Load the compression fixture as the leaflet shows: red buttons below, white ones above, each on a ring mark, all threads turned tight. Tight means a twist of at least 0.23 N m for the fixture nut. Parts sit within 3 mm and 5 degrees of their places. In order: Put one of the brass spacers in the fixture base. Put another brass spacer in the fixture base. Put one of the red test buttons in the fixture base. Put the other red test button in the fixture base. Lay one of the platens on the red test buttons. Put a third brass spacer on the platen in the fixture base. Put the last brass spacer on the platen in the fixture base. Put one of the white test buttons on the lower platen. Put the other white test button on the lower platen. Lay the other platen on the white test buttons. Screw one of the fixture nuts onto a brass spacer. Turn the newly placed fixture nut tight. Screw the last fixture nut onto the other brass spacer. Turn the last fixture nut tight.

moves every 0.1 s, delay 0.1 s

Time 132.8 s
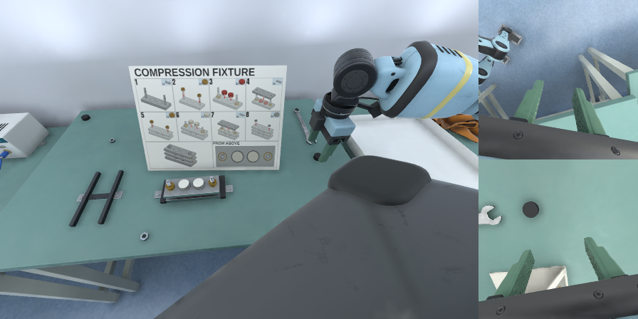C550 R556596339500600500510500401071e626542309 L393579224500600500410500544041e380541151 E466550

B529480500
B538474500
B544470500
B544470500
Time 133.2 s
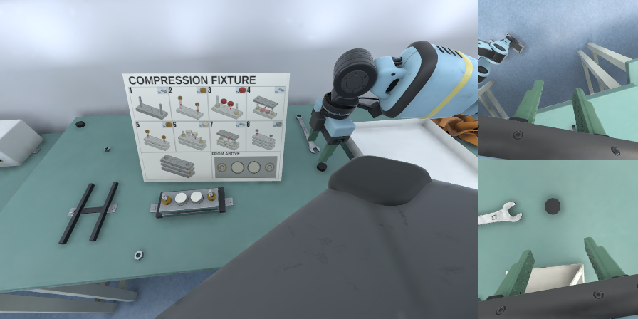C550 R556596339500600500510500401071e626542311 L393579224500600500410500544041e380541153 E466550

B540473500
B532478500
B522485500
B509494500
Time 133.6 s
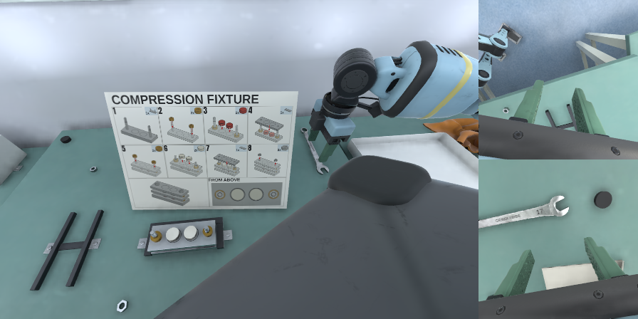C550 R556596339500600500510500401071e626541308 L393579224500600500410500544041e380541150 E466550

hold
R500498496
hold
hold
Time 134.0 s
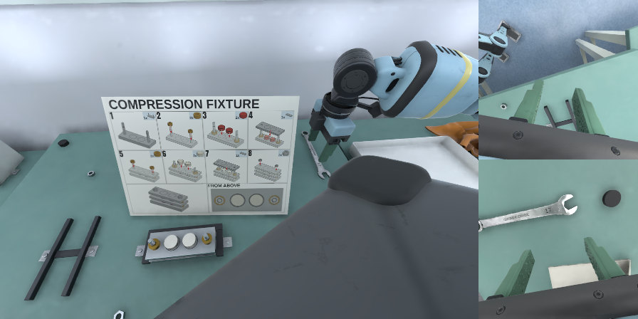C550 R556595339500600500510500401071e626542308 L393579224500600500410500544041e380541150 E466550

hold
hold
hold
R493501510500499501500
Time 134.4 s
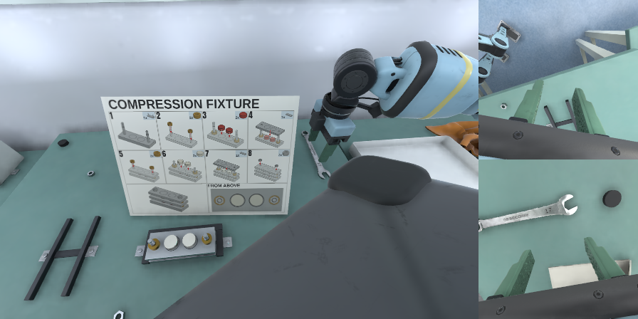C550 R556596339500600500510500401071e626542308 L393579224500600500410500544041e380541150 E466550

R485503522500497502500
R476505532499496504500
R471506539499495505500
R469507543499494505500
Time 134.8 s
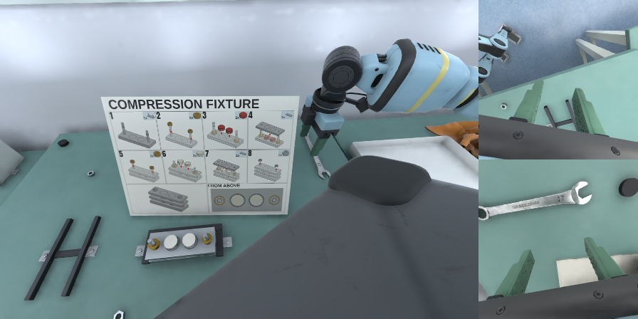C550 R548597350496600499515500401071e617543317 L393579224500600500410500544041e380541150 E466550

R468507543500494505500
R464507540500494505500e465502526
R459506535500494505500
R454506527500494505500
